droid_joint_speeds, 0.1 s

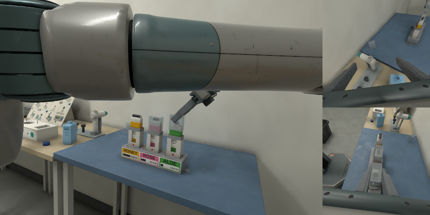R joints 98 65 -96 99 -51 66 -60, 589 -282 990, 4 67 -74, 100 -6 0, 30. L joints 53 55 -22 92 94 -82 149, 694 366 1036, 44 -63 -64, -82 -57 -1, 128. Torso joints 641. Base. Camera -88 -473 1130, 92 35 -14, 37 -93 7

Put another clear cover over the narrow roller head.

[0.01, 0.00, -0.12, 0.03, 0.01, -0.10, -0.05, 0.79, 0.01, 0.00, 0.00, 0.00, 0.00, -0.01, 0.01, 0.00, -0.004, 0.000, 0.000, 0.00]
